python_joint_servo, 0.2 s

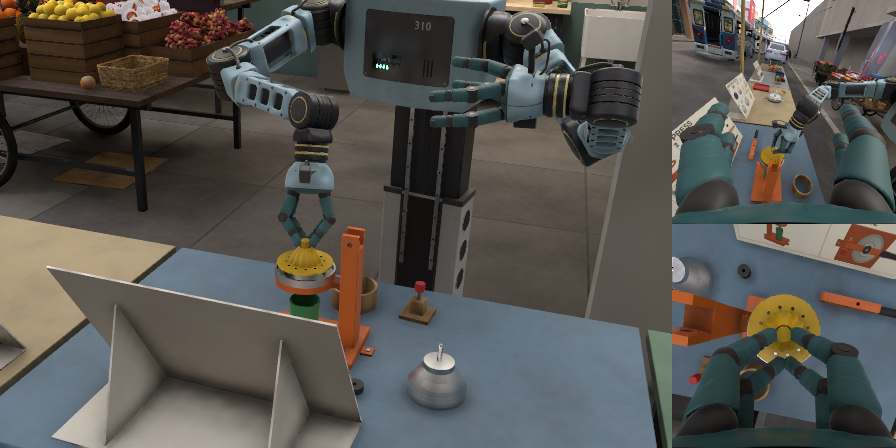R joints 71 18 -83 86 -122 76 -44, 538 7 199, 30 13 -94, 39 -92 0, 10, tips 18 -13 131, 19 13 131, -19 6 130, -19 -5 130. L joints 49 42 -10 71 -53 92 -141, 546 245 494, 10 -99 -7, -97 -12 19, 112, tips 19 66 131, 19 -66 131, -19 -66 131, -19 66 131. Torso joints 833. Base. Camera 1520 564 719, -82 -42 -40, -47 88 3
right.servo_j([1.241, 0.311, -1.448, 1.506, -2.125, 1.328, -0.770])
right.gripper.move(0.010)
right.move_thumb(0.018, -0.013, 0.131)
right.move_index(0.019, 0.013, 0.131)
right.move_middle(-0.019, 0.006, 0.130)
right.move_ring(-0.019, -0.005, 0.130)
left.servo_j([0.855, 0.735, -0.181, 1.242, -0.933, 1.601, -2.460])
left.gripper.move(0.112)
left.move_thumb(0.019, 0.066, 0.131)
left.move_index(0.019, -0.066, 0.131)
left.move_middle(-0.019, -0.066, 0.131)
left.move_ring(-0.019, 0.066, 0.131)
torso.move(0.833)
base.move(0.000, 0.000, 0.000)

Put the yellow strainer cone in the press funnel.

right.servo_j([1.235, 0.319, -1.455, 1.525, -2.143, 1.321, -0.755])
right.gripper.move(0.000)
right.move_thumb(0.018, -0.006, 0.128)
right.move_index(0.019, 0.001, 0.126)
right.move_middle(-0.019, -0.003, 0.126)
right.move_ring(-0.019, 0.003, 0.126)
